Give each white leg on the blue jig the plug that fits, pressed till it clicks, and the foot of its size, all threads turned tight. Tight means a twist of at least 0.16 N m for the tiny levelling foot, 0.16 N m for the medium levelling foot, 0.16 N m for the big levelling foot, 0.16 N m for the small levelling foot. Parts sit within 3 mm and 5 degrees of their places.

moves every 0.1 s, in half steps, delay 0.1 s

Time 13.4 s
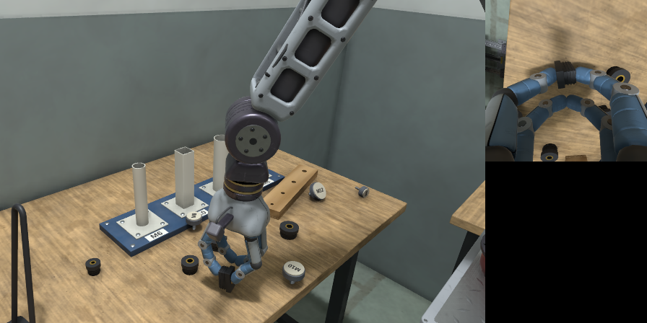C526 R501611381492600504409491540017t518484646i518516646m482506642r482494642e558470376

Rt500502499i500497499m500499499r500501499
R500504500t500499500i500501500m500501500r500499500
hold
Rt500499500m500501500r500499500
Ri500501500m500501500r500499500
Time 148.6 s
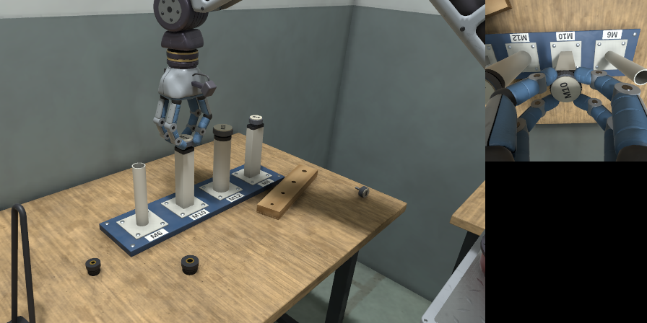C526 R474577440500600500416500446019t519483646i518517646m482516645r482483646e554480405

R500500500501624498500
R500500500500624500500
R500500500502624501500
R498500499503624500500
R498500499501624498500
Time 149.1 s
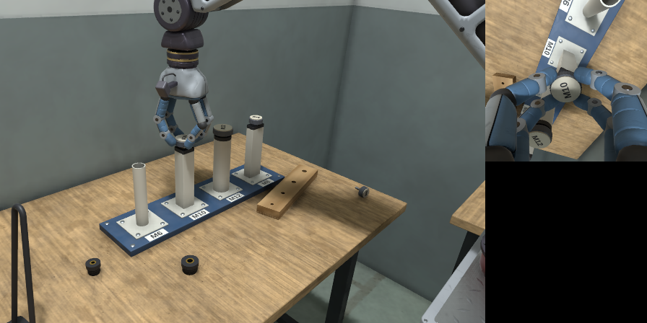C526 R474577440500600500413500550019t519483646i518517646m482516645r482483646e554480405

R498500499500624500500
R498500499502624501500
R498500499503624500500
R498500499501624498500
R498500499500624500500
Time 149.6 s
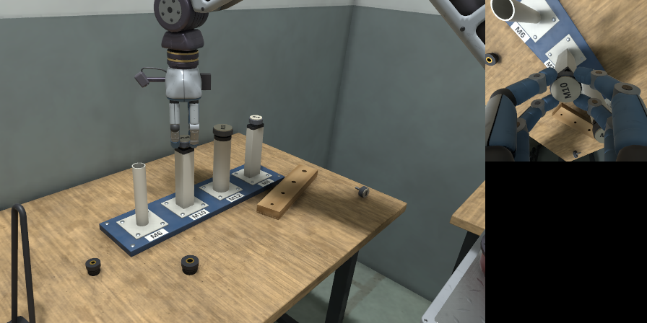C526 R474577440500600500494500600018t519483646i518517646m482516645r482483646e554480405

R498500499502624501500
R498500499503624500500
R498500499501624498500t499509497i500487495m500487495r500513495
R498500499500624500500t500503499i500495499m500495499r500505499
R498500499500620500500t500499500i500500501m500501500r500499500
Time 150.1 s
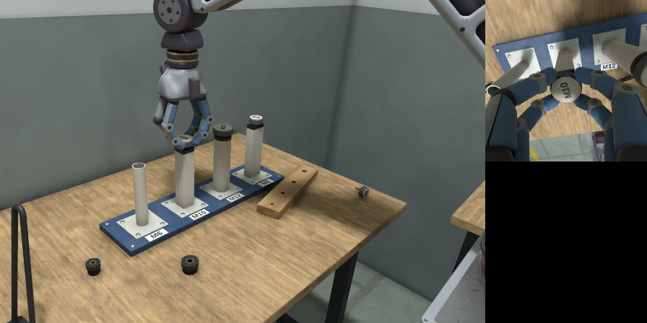C526 R474577440500600500591500541019t519483646i518517646m482517646r482483646e554480405

R500500500500594500500i500501500
R500500500500552500500t500499500r500499500
R500500500500480500500t500499500i500500499m500500499r500499500
R500500500500416500500t500498500i500501500m500501500r500498500
R500500500500382500500
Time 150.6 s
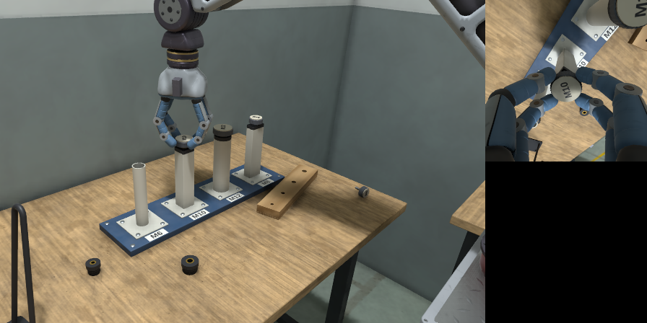C526 R474577440500600500600500495023t519481646i518520646m482519646r482481646e554480405

R500500500500374500500i500501500m500501500
R499500502499374502500i500500499m500501500
R499500502497374500500t500501500
R500500500498374499500
R498502499500374500500
